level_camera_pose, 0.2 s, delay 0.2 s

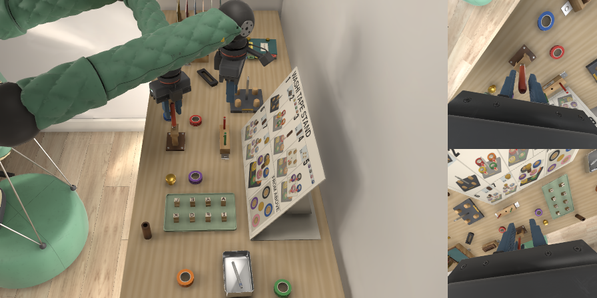R 33 681 828, 0 100 0, -21 0 -98, 30. L -140 839 927, 0 100 0, 84 0 53, 27. Camera 973, 1 73 68, 100 -2 0
R508670457500600500479500402030 L465710482500600500584500553027

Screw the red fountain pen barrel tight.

L465710482500600500559500581027
